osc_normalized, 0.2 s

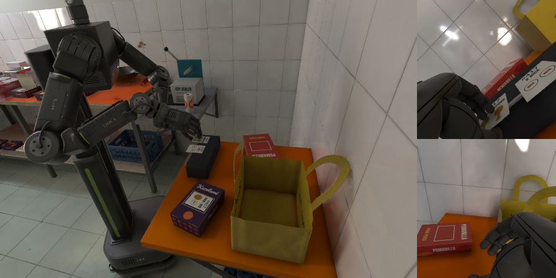R 401 -311 236, 44 44 -79, 77 -63 8, 34, tips 13 16 104, 18 62 105, 3 62 105, -11 63 103, -23 65 92. L 423 -127 64, 52 -25 -82, -74 36 -57, 20, tips 13 -25 104, 18 -57 105, 3 -57 105, -10 -55 102, -23 -56 92. Base. Camera 357 -1030 622, 12 84 -53, 98 -19 -8

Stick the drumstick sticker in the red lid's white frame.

[0.000, 0.000, 0.000, 0.000, 0.000, 0.000, 0.16, 0.000, 0.000, 0.000, 0.000, 0.000, 0.000, 0.000, 0.000, 0.000, 0.000, 0.000, 0.000, 0.000, 0.000, 0.000, -0.004, 0.002, 0.022, 0.000, 0.000, 0.000, 0.67, 0.000, 0.000, 0.000, 0.000, 0.019, 0.002, 0.000, 0.020, 0.002, 0.000, 0.017, 0.000, 0.000, 0.018, 0.000, 0.000, 0.000, 0.000]
